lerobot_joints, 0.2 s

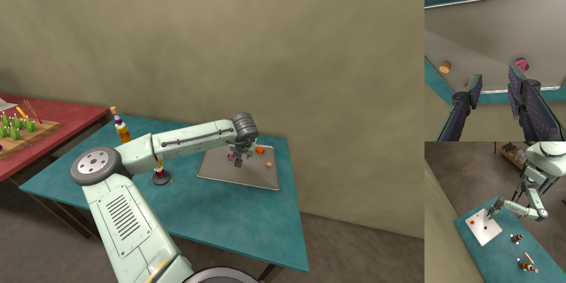R joints -58 95 82 123 -74 -77 -56, 741 -52 128, 48 -10 -87, 20 98 0, 35. Torso joints 619. Base. Head 8 39. Camera 241 11 599, 77 10 -63, 13 -99 0
{"j1.pos": -58.2, "j2.pos": 94.9, "j3.pos": 82.2, "j4.pos": 123.5, "j5.pos": -74.2, "j6.pos": -76.7, "j7.pos": -56.3, "grip.pos": 29, "t1.pos": 618.9, "forward.pos": 0.0, "left.pos": 0.0, "turn_left.pos": 0.0, "pan.pos": 7.6, "tilt.pos": 39.2}

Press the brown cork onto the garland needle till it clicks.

{"j1.pos": -51.6, "j2.pos": 93.6, "j3.pos": 85.0, "j4.pos": 119.6, "j5.pos": -71.8, "j6.pos": -73.8, "j7.pos": -54.1, "grip.pos": 29, "t1.pos": 618.5, "forward.pos": -0.1, "left.pos": 0.0, "turn_left.pos": 0.0, "pan.pos": 7.7, "tilt.pos": 39.2}
